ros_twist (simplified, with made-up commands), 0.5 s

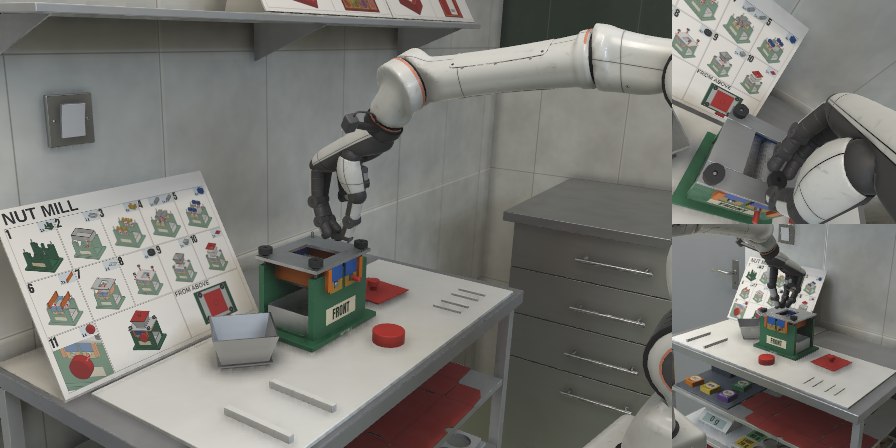R 630 107 202, -1 -1 -100, 100 -1 -1, 16, tips 21 46 177, 34 83 178, 9 85 178, -14 61 79, -31 59 72. Base. Camera -190 907 530, 69 -67 -27, -69 -72 2

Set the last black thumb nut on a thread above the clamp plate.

twist: {linear: {x: 0.093, y: -0.035, z: 0.006}, angular: {x: 0.00, y: -0.01, z: 0.96}}
gripper: {position: 0.002}
thumb: {thumb_x: 0.000, thumb_y: 0.000, thumb_z: 0.000}
index: {index_x: 0.000, index_y: 0.000, index_z: 0.000}
middle: {middle_x: 0.000, middle_y: 0.000, middle_z: 0.000}
ring: {ring_x: 0.000, ring_y: 0.000, ring_z: 0.000}
little: {little_x: 0.000, little_y: 0.000, little_z: 0.000}
cmd_vel: {linear: {x: 0.000, y: 0.000}, angular: {z: 0.000}}
